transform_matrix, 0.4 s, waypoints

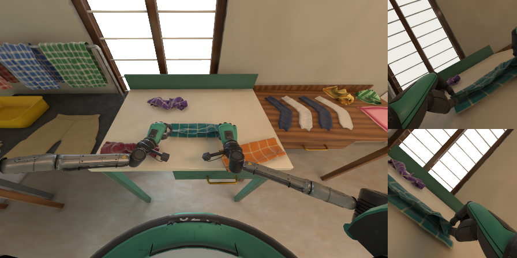R 499 -132 890, 64 -3 -76, 76 7 64, 0, tips 12 41 124, 19 50 125, 6 45 63, -10 43 56, -22 41 51. L 499 117 890, 58 -32 -75, -76 13 -64, 0, tips 15 -41 124, 16 -56 125, 7 -45 63, -10 -43 56, -22 -42 51. Base. Head 0 48. Camera 96 0 1394, 64 0 -77, 0 -100 0
right matrix: -0.028 0.764 0.644 0.499 0.997 0.066 -0.034 -0.132 -0.069 0.641 -0.764 0.890; gripper: 0.000; thumb: 0.012 0.041 0.124; index: 0.019 0.050 0.125; middle: 0.006 0.045 0.063; ring: -0.010 0.043 0.056; little: -0.022 0.041 0.051
left matrix: -0.301 -0.760 0.575 0.499 -0.939 0.130 -0.320 0.117 0.168 -0.636 -0.753 0.890; gripper: 0.000; thumb: 0.015 -0.041 0.124; index: 0.016 -0.056 0.125; middle: 0.007 -0.045 0.063; ring: -0.010 -0.043 0.056; little: -0.022 -0.042 0.051
base: 0.000 0.000 0.000
head: 0.001 0.839

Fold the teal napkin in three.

right matrix: -0.028 0.764 0.644 0.494 0.997 0.066 -0.035 -0.132 -0.069 0.642 -0.764 0.883; thumb: 0.017 0.055 0.119; index: 0.019 0.038 0.120; middle: 0.007 0.045 0.063; little: -0.021 0.041 0.051
left matrix: -0.302 -0.760 0.576 0.493 -0.939 0.130 -0.319 0.117 0.167 -0.637 -0.752 0.883; thumb: 0.016 -0.052 0.120; index: 0.017 -0.046 0.122; little: -0.021 -0.041 0.051
